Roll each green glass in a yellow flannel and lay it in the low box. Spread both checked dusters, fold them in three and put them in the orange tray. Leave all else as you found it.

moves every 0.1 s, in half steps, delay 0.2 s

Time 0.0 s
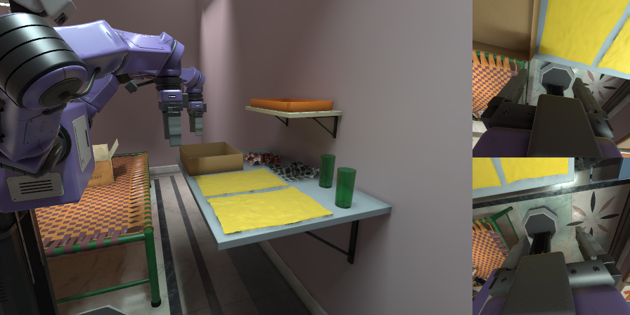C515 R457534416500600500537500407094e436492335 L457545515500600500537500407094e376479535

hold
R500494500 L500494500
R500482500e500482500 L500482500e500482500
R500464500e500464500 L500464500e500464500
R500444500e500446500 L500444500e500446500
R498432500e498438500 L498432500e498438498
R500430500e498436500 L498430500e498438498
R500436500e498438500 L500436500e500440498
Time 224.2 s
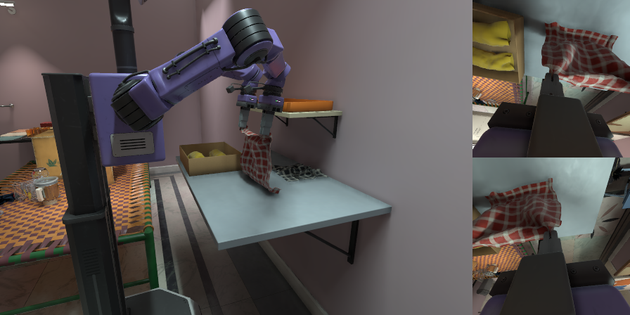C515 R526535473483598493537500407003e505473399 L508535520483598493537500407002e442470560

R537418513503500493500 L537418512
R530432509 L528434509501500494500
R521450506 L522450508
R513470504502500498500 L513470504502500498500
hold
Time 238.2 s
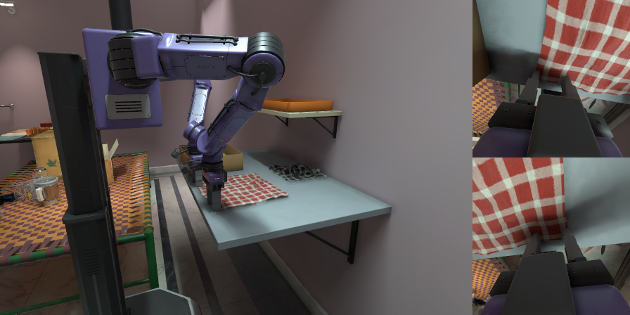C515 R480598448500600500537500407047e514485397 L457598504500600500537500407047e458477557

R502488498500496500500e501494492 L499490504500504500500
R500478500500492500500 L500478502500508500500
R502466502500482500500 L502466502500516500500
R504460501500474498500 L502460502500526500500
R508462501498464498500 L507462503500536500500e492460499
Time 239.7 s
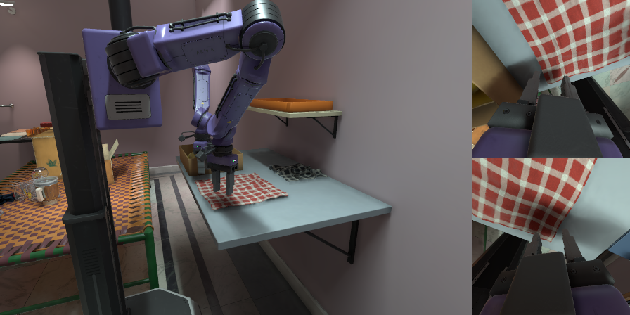C515 R489584450500600500587500451044e513470395 L466584509500600499471500404044e453462557

R537492513500450500500e498494498 L537492515500550500500e494500509
R537494513500450500500e500498500 L537494515500550500500e494504509
R537496515500450500500 L535496516500550500500e493508516
R537496515500450500500 L537496515500550498500
R540496517500450500500 L539498515500550498500
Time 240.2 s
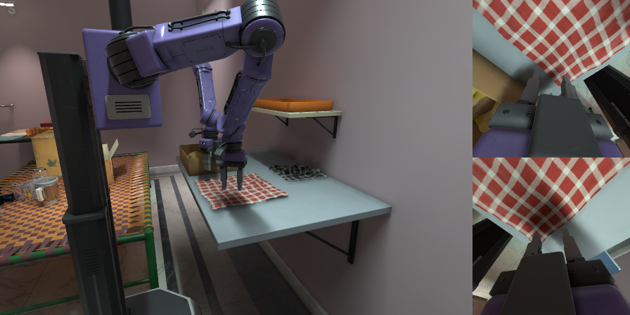C515 R497582453500600500599500484044e512469395 L474582512500600499440499420044e452462559

R540496517500450500500 L541498515500550498500
R542498519500450500500e502508502 L542498517502550500497
R542498519500450500500e502512502 L542496517502550500500
R544498518500452500500e502512502 L544496516500550500500
R544498518500452500500e502512502 L546496518500550500500
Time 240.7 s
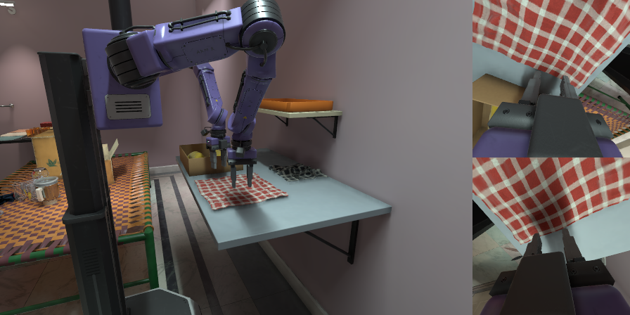C515 R505582457500600500598500519044e513470395 L482582515500600500416500446041e451464562

R544498518500450498500e503514504 L546498518500548500500
R542498519500450498500 L544500518500548500500
R542498519500450500497 L544500516500550500500
R544498518500450500500 L544498516500550498500
R542498519500450500500 L543498514500550498500e498526511
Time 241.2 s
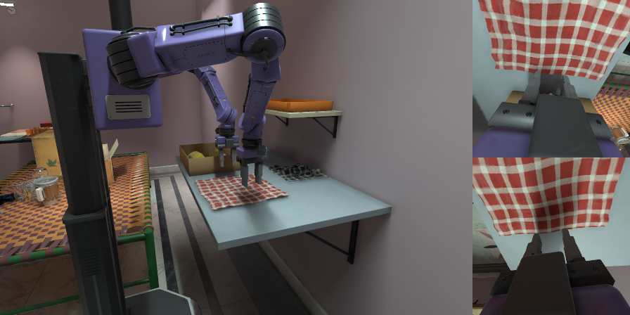C515 R514581461500600500586500552041e513473396 L491582519500600500403500478041e451468564

R542500517502450498500 L541498515500550498500
R540500517502450498500 L539500515502550500500
R540502517500452498500e503520506 L540502517504550499500
R538504517499452496500 L539504515504548497500
R540504517499452496500 L541506515504548497500
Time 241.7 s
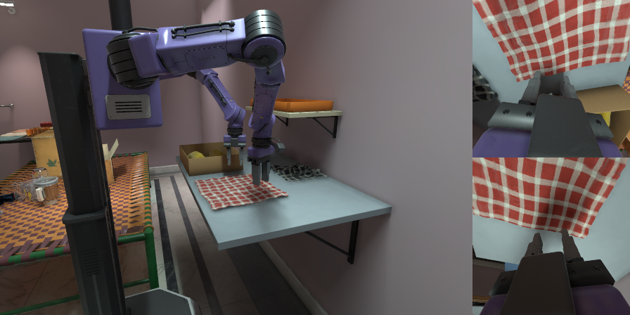C515 R523582464501600500562500578041e514476398 L499581522500600500401500513041e451473565

R537506515499450494500 L539506513504548497500
R538506517499450496500 L539508513504550497500e506526497
R536510518499450496500 L537508513504550497500e506526497
R536510518499452496500 L537510513504550497500e506530497
R535510516499452494500 L537510513504548497500e507528495
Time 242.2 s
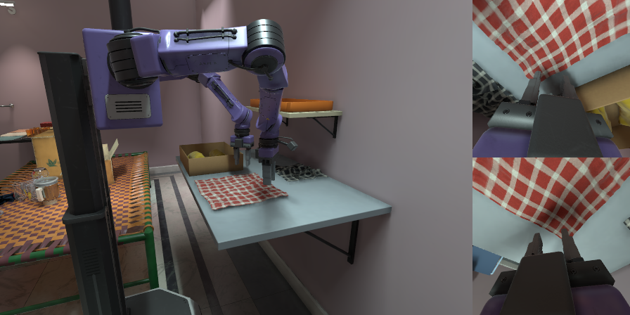C515 R530583468503600500532499595041e514480400 L507583525502600502411500546041e453478564

R535512516499452494500 L537512513504548497500
R535512516499450494500 L537514512504548497500
R534514516499450496500e500528512 L535514512504550497500e506516491
R532516517499450496500e500530510 L534516510504550497500e503528493
R530520517499450496500 L534520510503550495500
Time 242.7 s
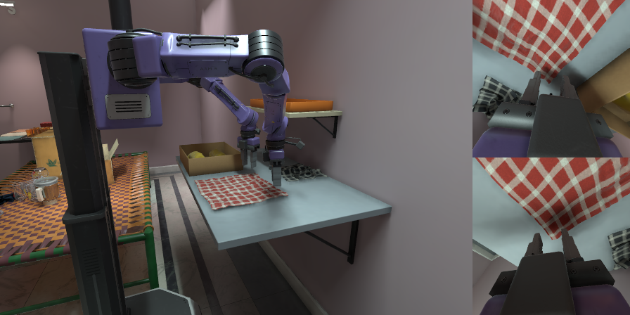C515 R538585471507600501498499600041e515484403 L515585527504600504432500573041e454483562

R529522515501452496500 L532524508501548496500
R525520514502458498500 L526522509502542498500
R520518510502468498500 L521516506502532498500
R511512506500480498500 L513510504500520498500
L506504501500510498500
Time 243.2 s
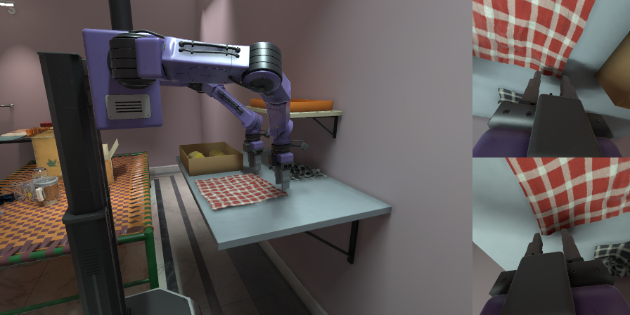C515 R543589474508600503468500595041e514489405 L521589529507600503457500590041e455488561

hold
hold
hold
hold
R500516498 L498516498500508500500
R498530498 L495530497500518500500
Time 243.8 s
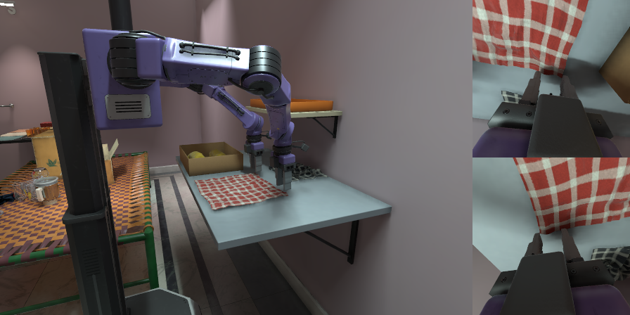C515 R544590475508600503462500593041e514490406 L522590529508600503463500593041e455490561

R498540498 L495540497500518500500
R500536500 L498536498
R500526498 L498526500
R500516498 L498518500
R500508500
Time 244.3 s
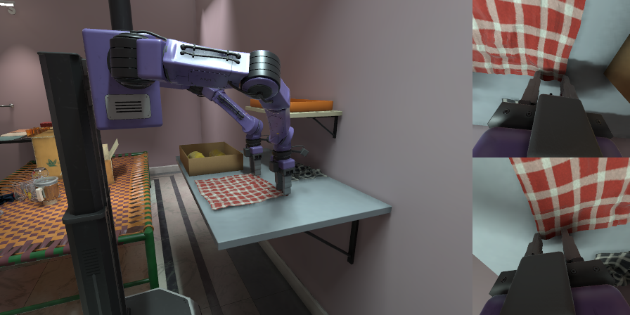C515 R544596474508600503463500593041e514494408 L521596529508600502471500596041e456494559

R498504500500500500490 L500504500500500500490
R499502504500500500490 L499502496500500500490
R497500507500500500495 L501502494500500500490
R498500509e498506498 L502502491500500500494
R496500509500500500493 L504502489500500500490
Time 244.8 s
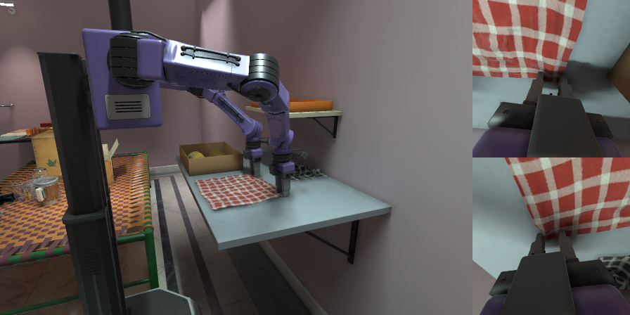C515 R543597475508600503463500593026e514494409 L521597529508600502471500596031e456494559

R496502509 L504502489500500500493
R496500509500500500493 L504502489500500500490
R496500511 L502502489
R498500511500500500496 L502502489500500500496e503510495
R498500511 L502502489
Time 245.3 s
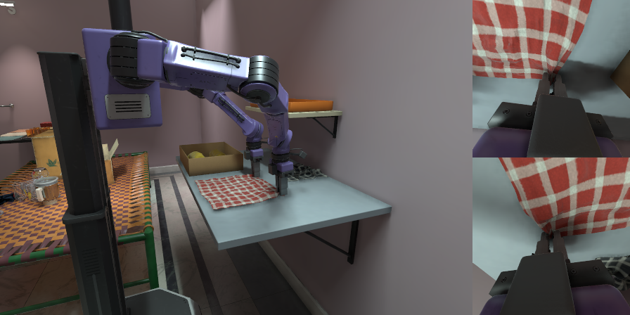C515 R542597476508600503462500593012e513495410 L522597527508600503471500596011e457495558

R498500511500500500495 L502502489500500500495
R498500509 L502502491
R497502507 L503502493
hold
hold
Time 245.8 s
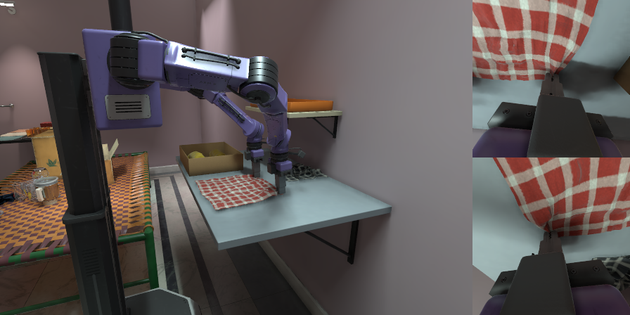C515 R542597478508600503462500593003e513496411 L522597525508600503471500596002e457495557

hold
R500494500502500498500 L502496500501496496500
R498486498505500493500 L500488500502492491500
R493474495507500484500 L498474500505486485500
R487464494510500478500 L491462498508484478500
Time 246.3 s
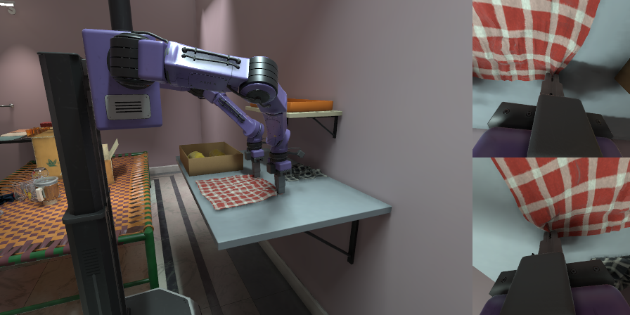C515 R542597479509600503462500593003e513496411 L522597525509600503470500595002e457495557

R482456491511500472500 L485454495511488472500
R476450490512500467500 L476452492514494465500e488438521
R473452489513500463500e499462462 L472452491515498463500e484446523
R469456487515500463500 L469456487515500463500
R467460488515500461500 L467460486515500463500
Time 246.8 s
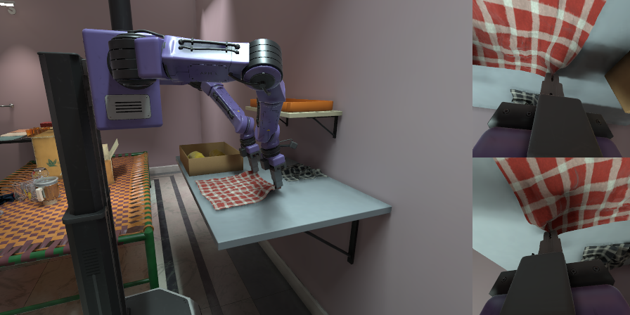C515 R538588477529595511462500593003e515485404 L519588524529595512463499593002e455483561

R465464486517500460500 L465464486515500463500
R463468487517500460500 L465468484515498461500
R463474487517500460500 L463474485515498461500
R461480485517500460500 L462480483515498461500e500520502
R461484485517500460500 L460484483515500461500e502534500
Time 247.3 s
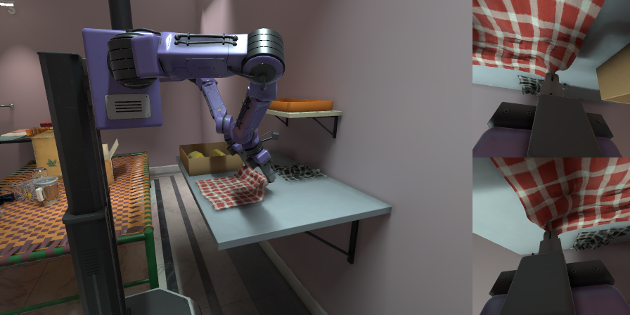C515 R531581474553582522462500593003e514484397 L512581521552582522463499593002e453479563

R458486483517500462500e499532492 L458488483515500461500e504544497
R458488483515502463500e495554493 L456488484515500461500
R456492482515502461500e491566498 L454494482515500461500
R452500480515502461500 L454500480515500461500
R452508480515500461500e486578513 L452508480517500460500
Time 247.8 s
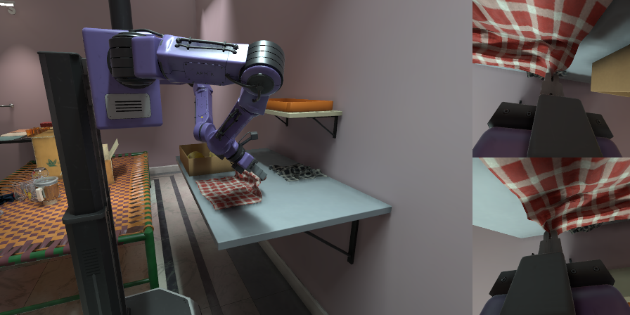C515 R523578471572562530462500593003e513493395 L504578517573562529463500593002e454488563

R452516480515500461500e484576525 L454514480517500460500
R454522482515500461500e482576534 L454520480515500463500
R454524482513500463500e478576535 L454524482513500463500
R456526484514500467500e474574533 L456528484514498465500
R461528485513500469500e471572528 L459530485513500469500
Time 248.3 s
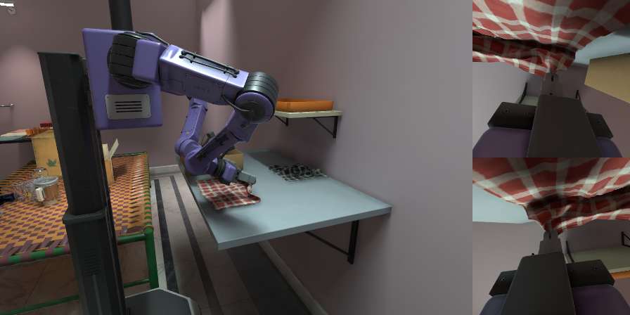C515 R513581467586537535462500593003e510508399 L494581513586537535463500593002e452507559

R467528488511500473500e471564522 L467528486511500473500
R476524490508500478500e474552515 L476522490509500480500
R485516495e483532509 L485514495506500487500
hold
hold
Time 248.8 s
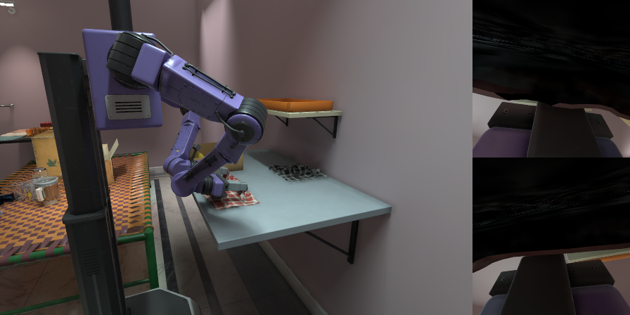C515 R507586464591518537462500593003e505520403 L488586511591519537462500593002e446523555

hold
hold
R504488501 L504490501
R507474503e511478506 L509476502
R516458507e521460512 L518460507
R522448510e526444522 L524448510
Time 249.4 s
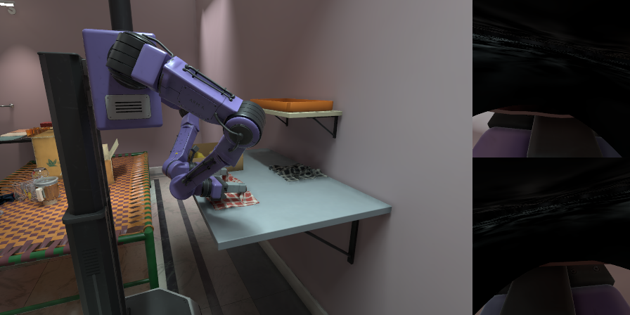C515 R507586464591518537462500593003e505520403 L488585511591518537463500593002e446522555

R535442514e529434523 L535440514
R542440517e528428521 L542438517
R546450518e525426528 L546450520
R548464520e519430537 L550464519
R550484519 L551486521e531448490
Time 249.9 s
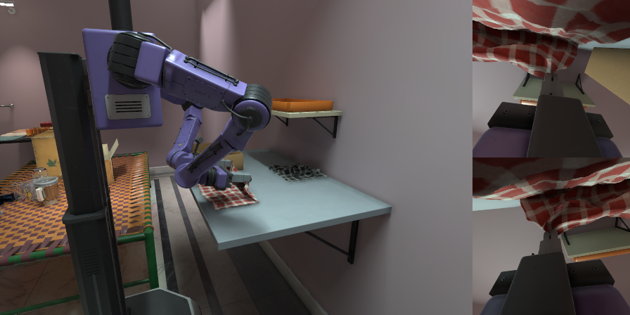C515 R512575467591518537462500593003e511507408 L494575513591518537463500593002e449512559

R551500521 L550502519e536454475
R544514518e500476535 L544514518e533464471
R535522514e497488537 L535520514
R524522508e496492533 L522520508
R513520506500500500500e495496529 L511518506
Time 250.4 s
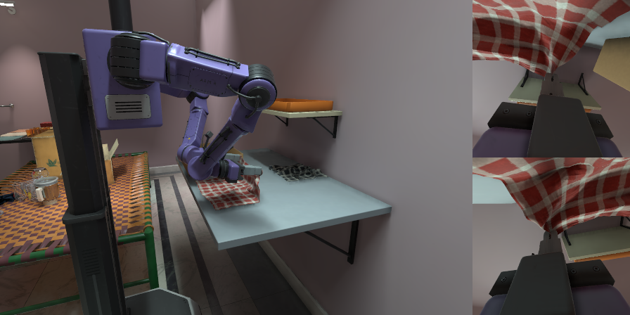C515 R522573471591517537462500593003e512498415 L504573517591517537463500593002e455504556

Re496498521 L504512501
hold
hold
L500502500
hold
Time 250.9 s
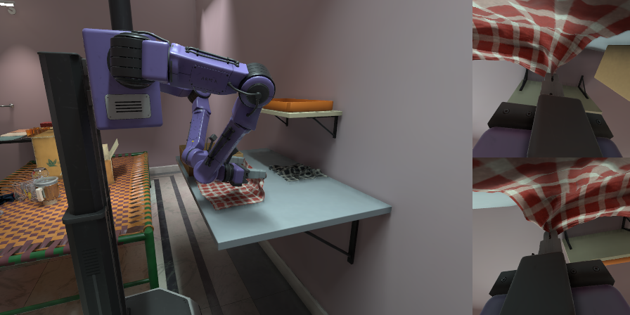C515 R525576472591517537462500593003e512498420 L506576518591518537463500593002e456504554

hold
R491500498502500498500 L491500498
R482500493 L482500493502500498500e499508496
R469502487503500495500 L469502487503500493500e499518492
R463506485503500493500 L463504485504500491500e494530491
R458512481504500491500 L458512483504500491500
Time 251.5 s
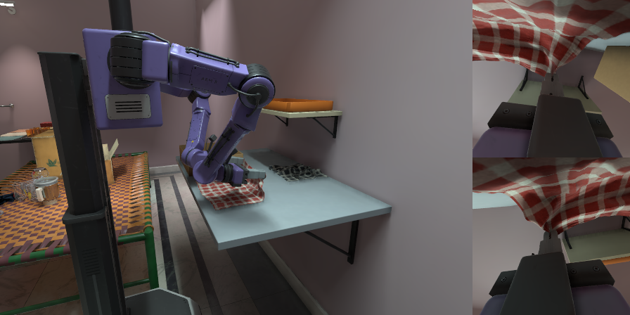C515 R524576471591517537462500593003e511499419 L505576518591518537463500593002e456505554

R458520481504500489500 L458518483502500491500
R461526485 L461526485502500491500
R465530486503500493500 L465530486
R472530489501500496500 L472530489501500496500
R476530490 L476530490502500498500
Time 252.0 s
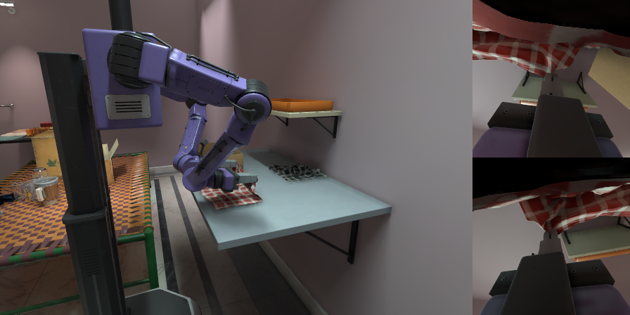C515 R516579468592511537462500593003e509509415 L497579515592511537463500593002e453513553

R482526493 L482526493
R487520494 L487520494
R493512497
hold
L500502500
